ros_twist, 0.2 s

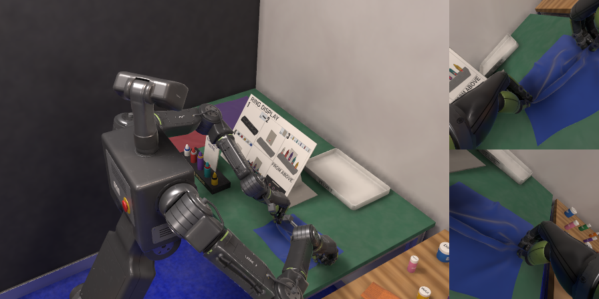R 517 -212 15, 1 6 -100, 100 9 2, 1, tips 17 38 124, 22 54 125, 4 54 125, -13 55 122, -27 57 109. L 484 -13 44, 2 2 -100, -100 6 -2, 0, tips 14 -39 126, 26 -46 124, 4 -52 126, -12 -47 121, -27 -49 109. Base. Camera -348 -1101 1347, 39 70 -59, 88 -48 1

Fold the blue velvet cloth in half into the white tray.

right_twist: {linear: {x: 0.000, y: 0.000, z: 0.000}, angular: {x: 0.00, y: 0.00, z: 0.00}}
right_gripper: {position: 0.000}
right_thumb: {thumb_x: 0.005, thumb_y: 0.019, thumb_z: -0.007}
right_index: {index_x: -0.004, index_y: -0.006, index_z: -0.005}
right_middle: {middle_x: 0.002, middle_y: -0.013, middle_z: -0.010}
right_ring: {ring_x: 0.000, ring_y: 0.000, ring_z: 0.000}
right_little: {little_x: 0.000, little_y: 0.000, little_z: 0.000}
left_twist: {linear: {x: 0.000, y: 0.000, z: 0.000}, angular: {x: 0.00, y: 0.00, z: 0.00}}
left_gripper: {position: 0.000}
left_thumb: {thumb_x: 0.000, thumb_y: 0.000, thumb_z: 0.000}
left_index: {index_x: 0.000, index_y: 0.000, index_z: 0.000}
left_middle: {middle_x: 0.000, middle_y: 0.000, middle_z: 0.000}
left_ring: {ring_x: 0.000, ring_y: 0.000, ring_z: 0.000}
left_little: {little_x: 0.000, little_y: 0.000, little_z: 0.000}
cmd_vel: {linear: {x: 0.000, y: 0.000}, angular: {z: 0.00}}
